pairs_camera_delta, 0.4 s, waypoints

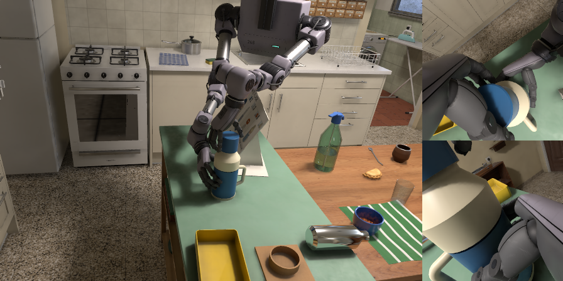R 49 132 1232, 77 63 -15, -47 38 -80, 86, tips 15 -2 125, 25 101 125, 5 98 126, -15 97 122, -38 93 107. L 61 -2 1158, 32 78 53, 91 -41 6, 82, tips 15 2 125, 25 -95 125, 5 -95 125, -15 -95 122, -38 -94 107. Base. Camera 1582, 8 -88 -46

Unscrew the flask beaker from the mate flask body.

R: position x=+0 y=+0 z=+0 rotation rx=-0.1 ry=+0.0 rz=+0.0 grip=-16 thumb thumb_x=+2 thumb_y=+44 thumb_z=-4 index index_x=+1 index_y=-18 index_z=+3 middle middle_x=-1 middle_y=-14 middle_z=+0 ring ring_x=-1 ring_y=-7 ring_z=+1 little little_x=+0 little_y=+0 little_z=+0 | L: position x=+1 y=-1 z=+1 rotation rx=-4.1 ry=+46.0 rz=+24.1 grip=+1 thumb thumb_x=+0 thumb_y=+0 thumb_z=+0 index index_x=+0 index_y=+0 index_z=+0 middle middle_x=+0 middle_y=+0 middle_z=+0 ring ring_x=+0 ring_y=+0 ring_z=+0 little little_x=+0 little_y=+0 little_z=+0 | base forward=+0 left=+0 turn_left=+0.0
